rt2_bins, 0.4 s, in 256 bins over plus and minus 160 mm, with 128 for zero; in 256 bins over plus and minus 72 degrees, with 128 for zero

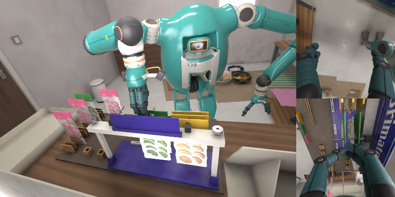R 515 -287 1020, 8 -3 -100, 96 -26 9, 0, tips 0 -9 145, 12 8 146, -12 7 146. L 117 364 589, 0 0 -100, -1 -100 0, 126, tips 0 75 145, 12 -74 147, -12 -74 147. Base. Camera 909 -218 1298, -85 -10 -52, -1 98 -18

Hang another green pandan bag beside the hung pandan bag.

0 128 128 128 128 128 128 239 128 122 129 128 133 129 128 134 129 128 128 128 128 128 128 0 128 128 128 128 128 128 128 128 128 128 128 128
